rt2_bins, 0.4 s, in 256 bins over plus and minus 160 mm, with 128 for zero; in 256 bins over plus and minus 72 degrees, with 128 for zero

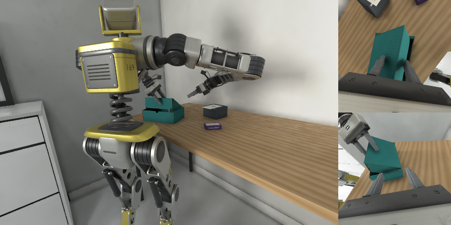R 452 -183 167, 17 85 -50, 98 -20 1, 60. L 387 0 143, 24 -47 -85, -93 16 -34, 51. Base. Camera -561 -407 326, 90 35 -25, 34 -94 -6

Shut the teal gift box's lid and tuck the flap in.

0 128 128 128 128 128 128 116 107 131 110 127 127 128 81 128 128 128
